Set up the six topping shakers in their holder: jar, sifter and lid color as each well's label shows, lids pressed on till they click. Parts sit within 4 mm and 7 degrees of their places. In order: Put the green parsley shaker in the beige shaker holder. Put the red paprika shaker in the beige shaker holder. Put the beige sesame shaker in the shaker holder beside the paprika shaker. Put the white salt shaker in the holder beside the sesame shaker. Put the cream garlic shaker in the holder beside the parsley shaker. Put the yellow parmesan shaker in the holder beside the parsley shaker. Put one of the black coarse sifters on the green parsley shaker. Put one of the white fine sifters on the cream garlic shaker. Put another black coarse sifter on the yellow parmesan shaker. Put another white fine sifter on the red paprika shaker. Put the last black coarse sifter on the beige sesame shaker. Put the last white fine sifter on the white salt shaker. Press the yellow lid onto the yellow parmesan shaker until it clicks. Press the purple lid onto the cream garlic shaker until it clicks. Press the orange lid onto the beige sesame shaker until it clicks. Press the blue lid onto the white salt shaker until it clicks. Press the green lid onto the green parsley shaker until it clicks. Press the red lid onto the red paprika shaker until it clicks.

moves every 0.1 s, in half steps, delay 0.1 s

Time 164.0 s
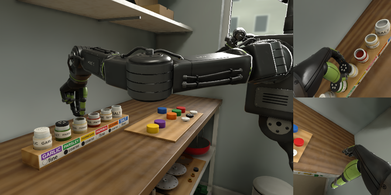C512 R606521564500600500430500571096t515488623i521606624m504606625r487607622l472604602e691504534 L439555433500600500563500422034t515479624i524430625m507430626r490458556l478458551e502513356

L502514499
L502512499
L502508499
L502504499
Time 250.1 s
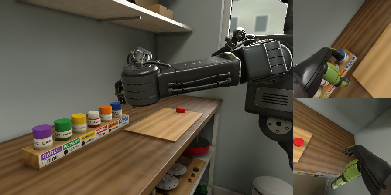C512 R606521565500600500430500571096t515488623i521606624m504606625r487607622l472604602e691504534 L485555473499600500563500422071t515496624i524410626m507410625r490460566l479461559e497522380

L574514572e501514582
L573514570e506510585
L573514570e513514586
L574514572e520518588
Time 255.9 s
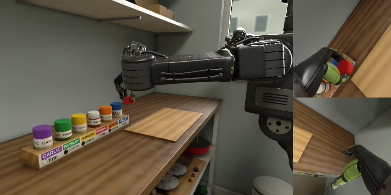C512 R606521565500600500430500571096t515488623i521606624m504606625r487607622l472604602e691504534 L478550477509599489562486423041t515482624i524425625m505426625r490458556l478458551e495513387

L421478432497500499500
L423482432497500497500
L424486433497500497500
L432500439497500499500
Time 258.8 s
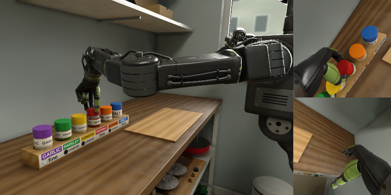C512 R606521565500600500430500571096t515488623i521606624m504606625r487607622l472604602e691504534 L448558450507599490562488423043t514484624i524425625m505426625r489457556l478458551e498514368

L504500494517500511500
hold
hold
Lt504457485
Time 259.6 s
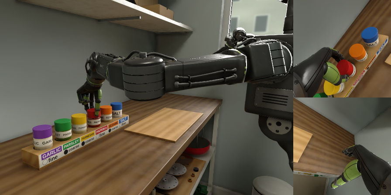C512 R606521564500600500430500571096t515488623i521606624m504606625r487607622l472604602e691504534 L448560450500600500563500422043t514484624i524425625m505426625r489457556l478458551e499515364

L501534497
L501536497
L501530497
L501518497
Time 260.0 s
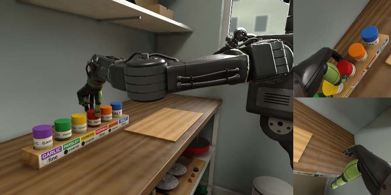C512 R607521564500600500430500571096t515488623i521606624m504606625r487607622l472604602e691504534 L448560450499600501563501422043t513484624i524426625m505426625r489457556l478458551e499515364

L501504497
L501490497
L501482497
L503480497
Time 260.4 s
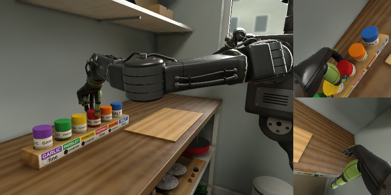C512 R606521565500600500430500571096t515488623i521606624m504606625r487607622l472604602e691504534 L448560450500600499563499422043t513484624i524425625m505426625r489457556l478458551e499515364

hold
hold
hold
L502506499t504466491i498516496m500516495
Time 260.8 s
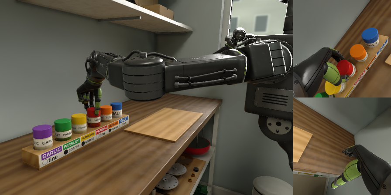C512 R606521564500600500430500571096t515488623i521606624m504606625r487607622l472604602e691504534 L448558450500600500563500422043t513484624i524425625m505426625r489457556l478458551e499514364

L502514499t501488498i499506499m500506498
L502512499t500501500i500499500m500499500
Lt499503500i500497500m500497500
L504498499t500504500i500495500m500495500
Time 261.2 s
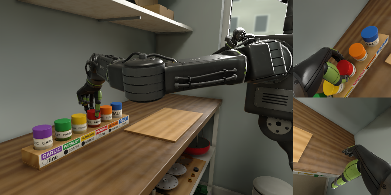C512 R606521564500600500430500571096t515488623i521606624m504606625r487607622l472604602e691504534 L448560450500600500563500422047t514487624i524424625m505425625r489457556l478458551e499515364

L502496499t501514499i500483500m500483500r500501504l501501504
L501492497t501516499i500483500m501480500l500501503
L501484497t501511500i500488500m501487500r500502507l501502506
L501472497t501503500m501496500r500500504l500501503
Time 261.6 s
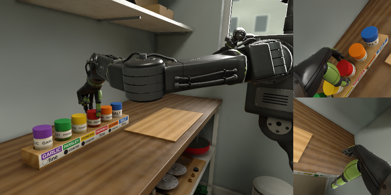C512 R606521564500600500430500571096t515488623i521606624m504606625r487607622l472604602e691504534 L448559450500600499563499422079t514501624i524407626m506406625r490458559l478459554e499515364

L502460499r500500504l500500503
L508442497i500501500r500500502l500500502
L514430493t500499500r500500502
L530432483
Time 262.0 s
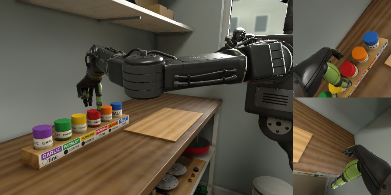C512 R606521564500600500430500571096t515488623i521606624m504606625r487607622l472604602e691504534 L448551450500600499563499422081t515501624i524405626m506405625r490459564l478460558e499513364

L548438473r500500501l501500501
L555450468r500501501
L551466469500500500500
L539478478
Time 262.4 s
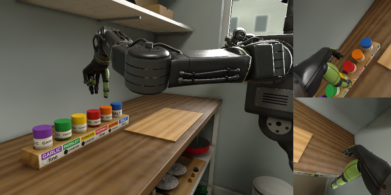C512 R606521564500600500430500571096t515488623i521606624m504606625r487607622l472604602e691504534 L459537444500600500563500422080t515501624i524406626m506405625r490459566l479461559e502508356

L527484486
L514492493
hold
hold
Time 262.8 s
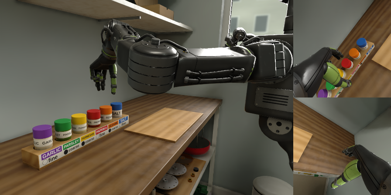C512 R606521565500600500430500571096t515488623i521606624m504606625r487607622l472604602e691504534 L463535442500600500563500422080t515501624i524406626m506405625r490460566l479461559e503508353

hold
hold
hold
hold
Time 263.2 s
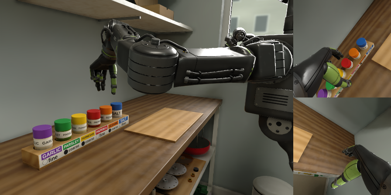C512 R606521564500600500430500571096t515488623i521606624m504606625r487607622l472604602e691504534 L463535442500600500563500422080t515501624i524406626m506405625r490460566l479461559e503508353

hold
hold
hold
hold
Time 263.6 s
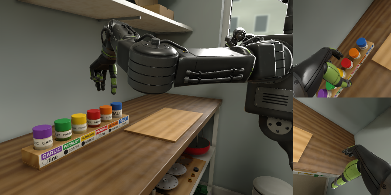C512 R606521564500600500430500571096t515488623i521606624m504606625r487607622l472604602e691504534 L463535442500600499563500422080t515501624i524406626m506405625r490460566l479461559e503508353

done
